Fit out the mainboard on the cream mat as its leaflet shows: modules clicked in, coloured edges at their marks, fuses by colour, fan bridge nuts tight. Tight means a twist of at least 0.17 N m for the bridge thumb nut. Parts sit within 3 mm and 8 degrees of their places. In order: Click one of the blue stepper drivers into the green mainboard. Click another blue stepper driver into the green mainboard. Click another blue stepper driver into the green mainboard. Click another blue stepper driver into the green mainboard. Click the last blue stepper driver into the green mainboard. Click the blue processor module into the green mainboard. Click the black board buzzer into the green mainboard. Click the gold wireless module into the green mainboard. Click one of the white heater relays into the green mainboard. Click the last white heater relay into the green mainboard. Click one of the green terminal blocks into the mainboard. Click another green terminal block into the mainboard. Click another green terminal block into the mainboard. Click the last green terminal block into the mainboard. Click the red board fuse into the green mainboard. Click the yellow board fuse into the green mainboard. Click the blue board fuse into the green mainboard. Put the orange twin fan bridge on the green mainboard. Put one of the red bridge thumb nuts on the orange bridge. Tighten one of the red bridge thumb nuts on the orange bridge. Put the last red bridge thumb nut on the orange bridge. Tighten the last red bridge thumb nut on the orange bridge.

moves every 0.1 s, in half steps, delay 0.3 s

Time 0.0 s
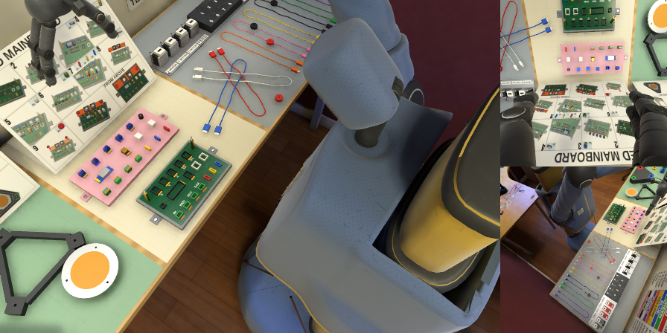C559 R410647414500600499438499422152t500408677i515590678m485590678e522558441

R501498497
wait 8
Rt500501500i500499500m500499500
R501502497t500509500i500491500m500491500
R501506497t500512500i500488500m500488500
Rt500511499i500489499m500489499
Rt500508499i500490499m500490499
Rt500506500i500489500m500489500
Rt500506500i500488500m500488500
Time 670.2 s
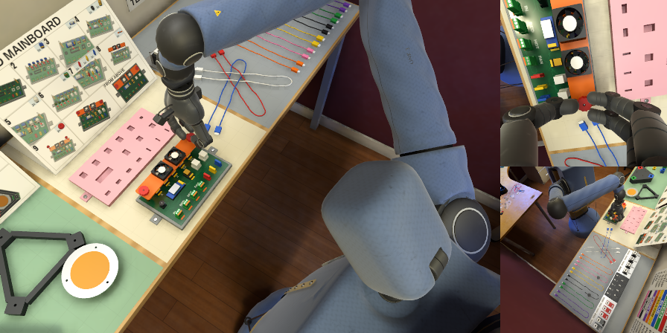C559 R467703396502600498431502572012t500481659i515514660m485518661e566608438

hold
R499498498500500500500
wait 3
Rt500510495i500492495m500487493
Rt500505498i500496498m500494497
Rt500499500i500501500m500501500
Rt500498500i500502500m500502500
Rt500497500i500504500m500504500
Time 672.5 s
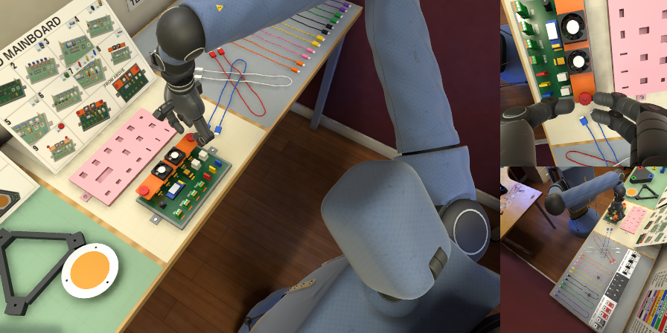C559 R468697396501600499429502571027t500474659i515524660m485524660e568602436

R578430477499434498500t500491506i500512509m500512509e584460483
R572442476499438498500t500489509e582452472
R563454477499446498500t500493507m500507506e580438455
R546468483499460498500e565444453
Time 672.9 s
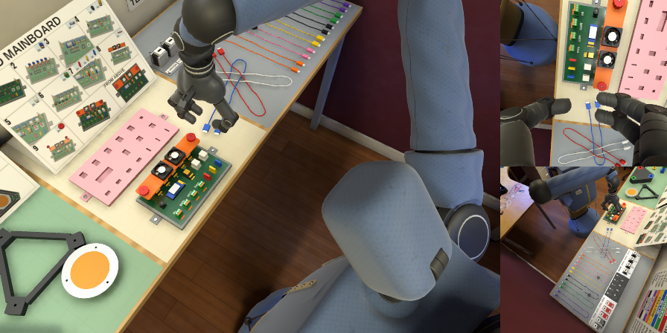C559 R481680392500600500409500542041t500468659i515531661m485531661e582586428

R530482488499474498500t500498501e543464466
R515494493499488498500t500499500e521484485
R505498497t500500499
Rt500501500
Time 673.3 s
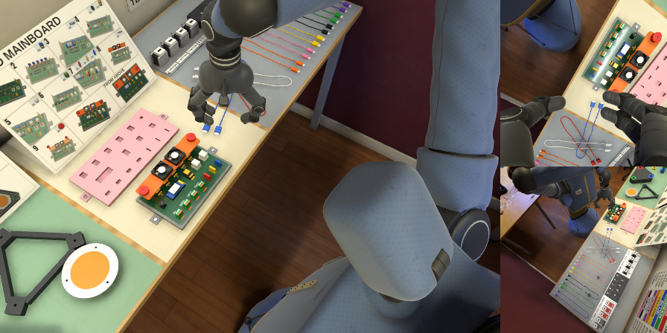C559 R493672388500600499400500507059t500458668i515541669m485540669e598575419

R499498498500500500500
hold
hold
hold
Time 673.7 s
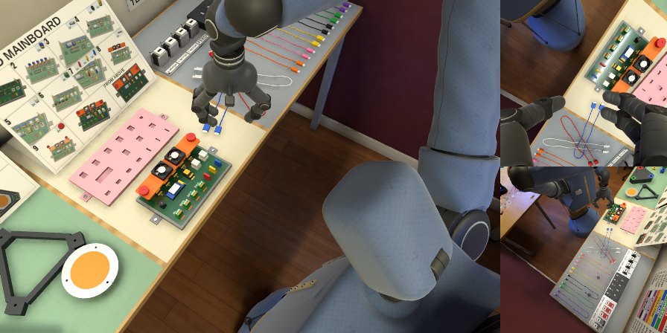C559 R494672388501600499400501504060t500458668i515541669m485540669e601572417

hold
hold
hold
hold
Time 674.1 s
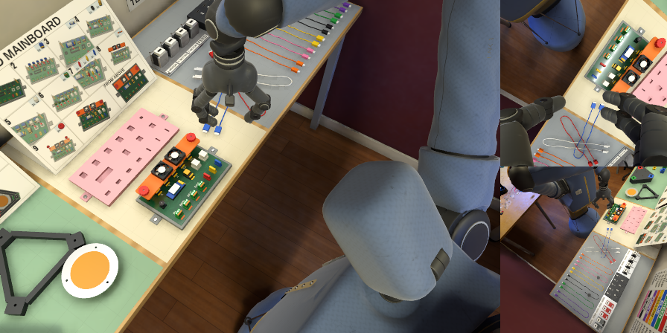C559 R494672388501600499400501504060t500458668i515541669m485540669e601572417

hold
hold
hold
hold
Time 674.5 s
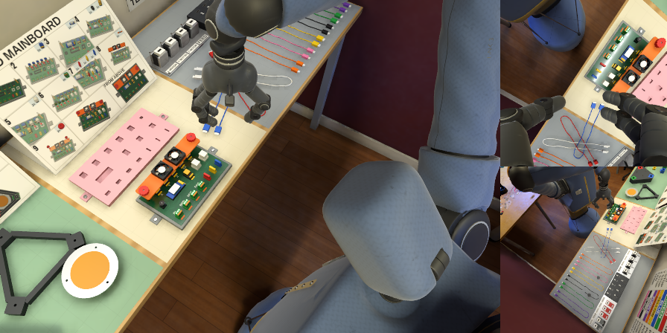C559 R494672388501600499400501504060t500458668i515541669m485540669e601572417

done
